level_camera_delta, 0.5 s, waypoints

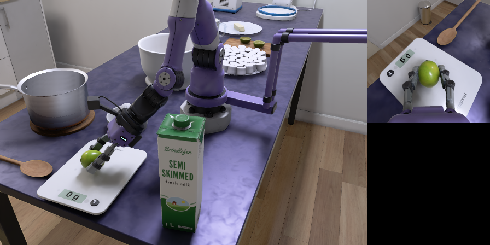R -209 460 571, -71 66 -24, -32 0 95, 42. Camera 509, 0 53 85, 100 0 0

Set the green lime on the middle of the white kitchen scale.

R501525499500500500494
